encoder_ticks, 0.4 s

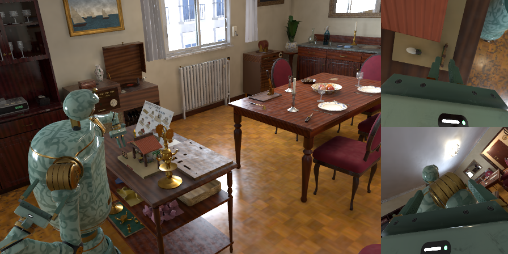R joints 6 2 118 136 -48 124 -11, 47 -317 1196, 47 71 51, 84 -19 -51, 110. L joints 126 116 -125 43 -106 107 -161, 95 734 866, 23 -33 -92, -82 -58 0, 21. Torso joints 322. Base. Camera 550 -1324 1814, 1 92 -38, 100 -4 -7
2121,2073,3390,3601,1498,3464,1923,110,3477,3366,623,2541,840,3271,221,21,322,0,0,2048

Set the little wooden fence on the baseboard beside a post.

2121,2073,3390,3601,1498,3464,1923,110,3322,3347,800,2539,803,3383,173,21,322,0,0,2048
